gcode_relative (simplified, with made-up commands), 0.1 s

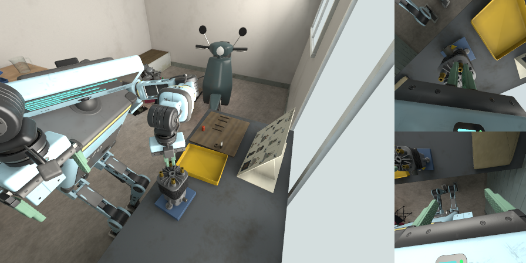R 336 -272 1125, 0 0 -100, 0 -100 0, 110. L 452 -14 957, 0 0 -100, 84 54 0, 10. Base. Camera 677 -371 1484, -24 70 -67, 95 33 0

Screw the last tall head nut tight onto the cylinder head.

T2 G91 G1 X0.0 Y0.0 Z0.0 A0.0 B0.0 C-0.2 S25.3
